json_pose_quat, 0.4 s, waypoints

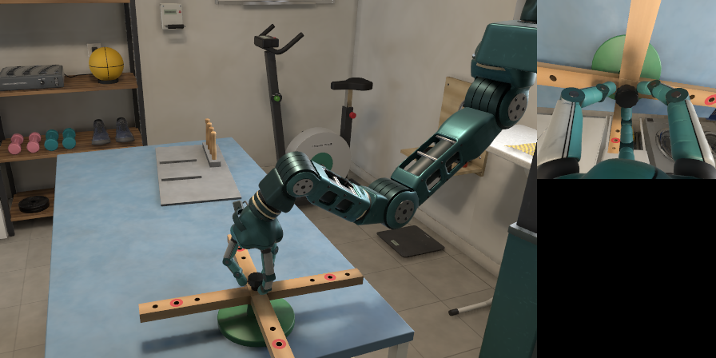R 175 578 103, 0 0 -100, -64 -77 0, 37, tips 0 -27 152, 23 13 153, -23 13 152. Base. Camera -493 1038 673, 74 -54 -40, -58 -81 2
{"arm": {"position": [0.175, 0.578, 0.103], "rotation": [0.002, 0.941, -0.340, 0.002], "gripper": 0.037, "thumb": [0.000, -0.027, 0.152], "index": [0.023, 0.013, 0.153], "middle": [-0.023, 0.013, 0.152]}, "base": [0.000, 0.000, 0.000]}

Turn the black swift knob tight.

{"arm": {"position": [0.176, 0.578, 0.103], "rotation": [-0.001, 0.948, -0.320, 0.002], "gripper": 0.017, "thumb": [0.000, -0.022, 0.152], "index": [0.018, 0.010, 0.151], "middle": [-0.016, 0.010, 0.151]}}
